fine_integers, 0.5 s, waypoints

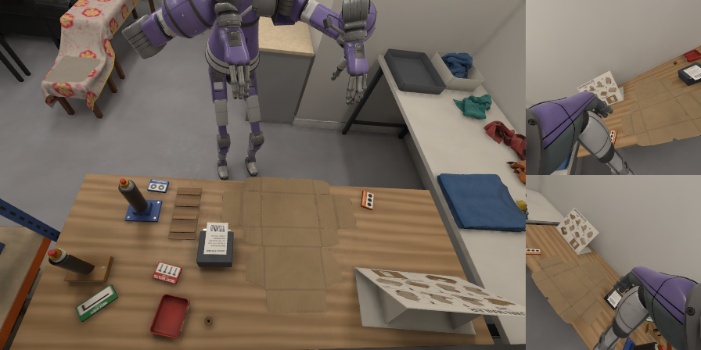R 487 -136 466, 0 0 -100, 100 0 0, 96, tips 15 -12 123, 21 106 124, 4 106 125, -13 107 122. L 545 201 441, 0 1 -100, -100 0 0, 96, tips 15 12 123, 21 -106 124, 4 -106 125, -12 -107 122. Base. Camera 1083 -314 937, -47 26 -84, 31 94 12
48650,-13609,46632,-22205,-22192,-37,9600,1492,-1202,12307,2112,10564,12424,394,10633,12533,-1256,10668,12163,54475,20112,44091,-22185,22199,69,9600,1511,1204,12307,2107,-10569,12422,401,-10623,12529,-1250,-10689,12155,0,0,0

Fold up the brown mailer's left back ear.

48760,-13430,46702,-22215,-22200,-18,9600,1492,-1201,12307,2112,10562,12425,393,10631,12533,-1256,10666,12164,54586,20297,44115,-22194,22208,48,9600,1511,1204,12307,2107,-10569,12422,401,-10623,12529,-1250,-10689,12155,4431,4715,-646
